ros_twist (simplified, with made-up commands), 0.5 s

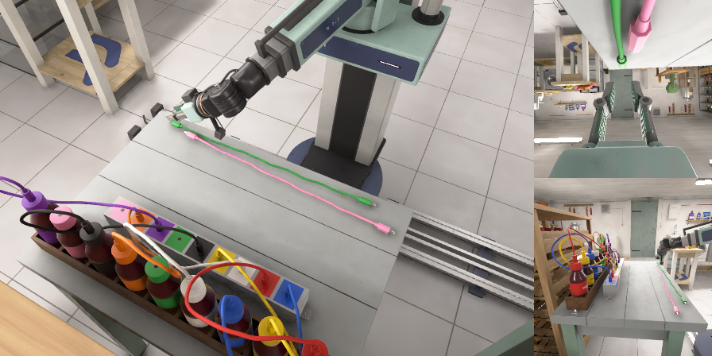R 500 -348 858, 1 -82 -57, 100 1 0, 27. Base. Camera 1108 287 1666, -52 -29 -80, -48 88 -1

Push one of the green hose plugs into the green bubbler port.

twist: {linear: {x: 0.002, y: 0.001, z: -0.040}, angular: {x: 0.00, y: 0.00, z: 0.00}}
gripper: {position: 0.027}
cmd_vel: {linear: {x: 0.000, y: 0.000}, angular: {z: 0.000}}
